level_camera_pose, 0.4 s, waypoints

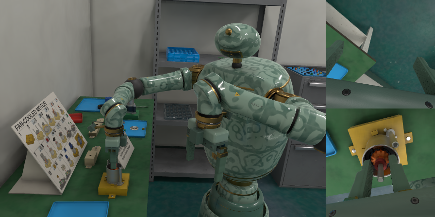R -156 566 965, 0 100 1, -1 -1 100, 26. L 128 403 692, 0 100 0, 52 0 -86, 110. Base. Camera 672, 2 33 94, 100 -5 0
R461642491500600501499499600026 L532601423500600500552500414110 B500500500

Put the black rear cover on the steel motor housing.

R461639491500600501499499600026
